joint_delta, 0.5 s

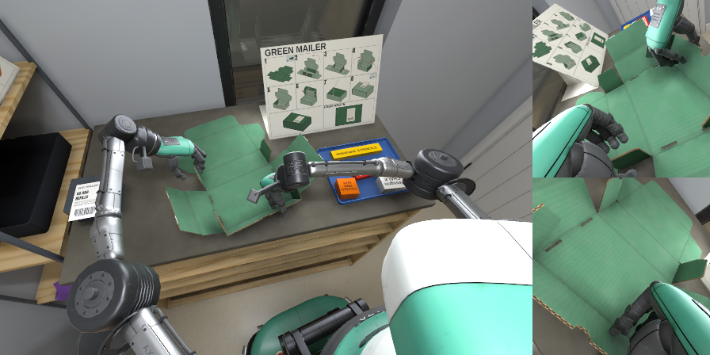R joints 81 23 -77 103 58 -91 64, 462 26 39, -29 -6 -95, 94 19 -30, 31, tips 15 8 124, 20 49 125, 4 59 125, -12 51 122, -28 78 109. L joints 93 35 -75 46 115 -86 -66, 623 223 100, -11 -2 -99, -20 98 0, 35, tips 15 -22 124, 21 -72 126, 4 -72 125, -12 -72 122, -28 -75 109. Torso joints 220. Base. Camera 175 176 679, 51 -21 -84, -38 -93 1

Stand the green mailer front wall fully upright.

R480539457604342538586480t501520498i500493498m500493498r500496500l501486500 L500497500495500499498499t500499500i500500500m500500500r500500500l500500500
